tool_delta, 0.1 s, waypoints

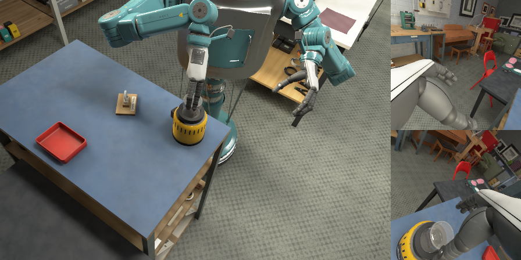R 66 632 610, 0 100 0, -15 0 -99, 96, tips 15 -12 123, 21 106 124, 4 106 125. L 347 638 607, -67 64 -37, -48 0 87, 84, tips 15 3 124, 21 -97 125, 4 -96 125. Base. Camera 851, 8 80 59, 99 -10 0

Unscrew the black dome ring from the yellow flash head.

R500500501500501500500t500500500m500500500 L500500500501501500501t500500500i500500500m500500500 B500500500
